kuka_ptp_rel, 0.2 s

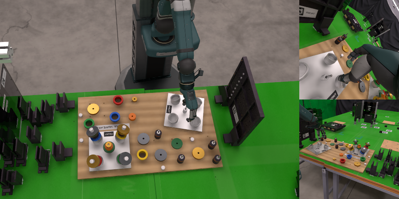R joints 3 6 119 16 -9, 564 -14 124, 3 -9 -100, 100 7 2, 66, tips 15 6 124, 21 87 125, 4 87 125. Torso joints 486. Base. Camera 1157 -405 1448, -46 15 -88, 22 97 6

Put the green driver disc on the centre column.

PTP_REL {A1 2.25, A2 6.89, A3 -6.82, A4 0.14, A5 2.81}
GRIP(66.1)
